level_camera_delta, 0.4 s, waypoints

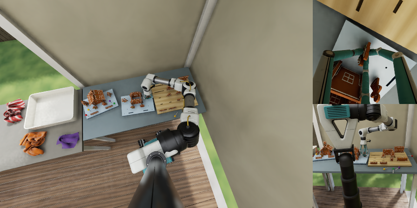R -88 1154 519, 0 100 2, 18 2 -98, 2, tips 0 -9 199, 4 5 198, -4 5 198. Base. Camera 1185, 0 93 36, 100 0 0

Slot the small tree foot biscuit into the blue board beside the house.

R501500501500500500498t500505498i495496498m505496498 B500500500
